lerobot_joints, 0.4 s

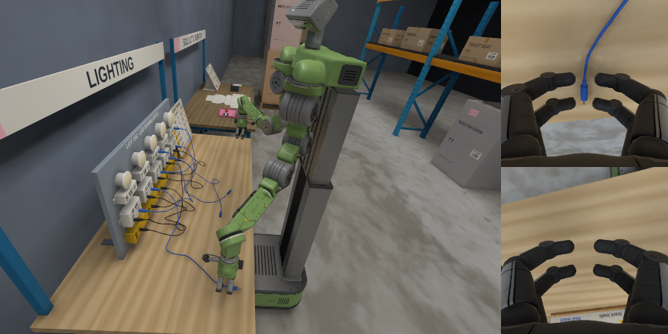R joints 56 -33 72 66 132 131 -4, 272 -484 919, 0 0 -100, 18 98 0, 22, tips 18 -19 131, 18 19 131, -18 19 131, -18 -20 131. L joints 57 -23 74 31 30 -98 54, 288 516 814, 0 -1 -100, -15 -99 1, 22, tips 19 19 131, 18 -19 131, -18 -19 131, -18 19 131. Torso joints 795. Base. Camera 289 1011 1636, -6 -84 -54, -100 1 10
{"right_j1.pos": 56.5, "right_j2.pos": -33.4, "right_j3.pos": 71.5, "right_j4.pos": 65.9, "right_j5.pos": 132.5, "right_j6.pos": 131.1, "right_j7.pos": -3.9, "right_grip.pos": 18, "right_thumb_x.pos": 18.4, "right_thumb_y.pos": -19.2, "right_thumb_z.pos": 130.8, "right_index_x.pos": 18.4, "right_index_y.pos": 19.2, "right_index_z.pos": 130.7, "right_middle_x.pos": -18.4, "right_middle_y.pos": 18.9, "right_middle_z.pos": 130.9, "right_ring_x.pos": -18.4, "right_ring_y.pos": -19.6, "right_ring_z.pos": 130.7, "left_j1.pos": 57.2, "left_j2.pos": -23.4, "left_j3.pos": 73.9, "left_j4.pos": 30.8, "left_j5.pos": 30.3, "left_j6.pos": -98.1, "left_j7.pos": 54.1, "left_grip.pos": 17, "left_thumb_x.pos": 18.7, "left_thumb_y.pos": 19.1, "left_thumb_z.pos": 130.9, "left_index_x.pos": 18.4, "left_index_y.pos": -18.6, "left_index_z.pos": 130.9, "left_middle_x.pos": -18.4, "left_middle_y.pos": -19.0, "left_middle_z.pos": 130.6, "left_ring_x.pos": -18.4, "left_ring_y.pos": 18.9, "left_ring_z.pos": 130.8, "t1.pos": 795.4, "forward.pos": 0.0, "left.pos": 0.0, "turn_left.pos": 0.0}

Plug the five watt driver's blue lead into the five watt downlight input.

{"right_j1.pos": 56.5, "right_j2.pos": -33.4, "right_j3.pos": 71.5, "right_j4.pos": 65.9, "right_j5.pos": 132.4, "right_j6.pos": 131.1, "right_j7.pos": -3.9, "right_grip.pos": 18, "right_thumb_x.pos": 18.4, "right_thumb_y.pos": -19.5, "right_thumb_z.pos": 130.6, "right_index_x.pos": 18.4, "right_index_y.pos": 19.4, "right_index_z.pos": 130.7, "right_middle_x.pos": -18.4, "right_middle_y.pos": 19.5, "right_middle_z.pos": 130.8, "right_ring_x.pos": -18.4, "right_ring_y.pos": -19.5, "right_ring_z.pos": 130.9, "left_j1.pos": 56.8, "left_j2.pos": -22.4, "left_j3.pos": 71.5, "left_j4.pos": 30.6, "left_j5.pos": 28.6, "left_j6.pos": -95.3, "left_j7.pos": 53.3, "left_grip.pos": 17, "left_thumb_x.pos": 18.7, "left_thumb_y.pos": 19.1, "left_thumb_z.pos": 130.8, "left_index_x.pos": 18.4, "left_index_y.pos": -18.7, "left_index_z.pos": 130.8, "left_middle_x.pos": -18.4, "left_middle_y.pos": -19.1, "left_middle_z.pos": 130.5, "left_ring_x.pos": -18.4, "left_ring_y.pos": 19.0, "left_ring_z.pos": 130.8, "t1.pos": 795.3, "forward.pos": 0.0, "left.pos": 0.0, "turn_left.pos": 0.0}
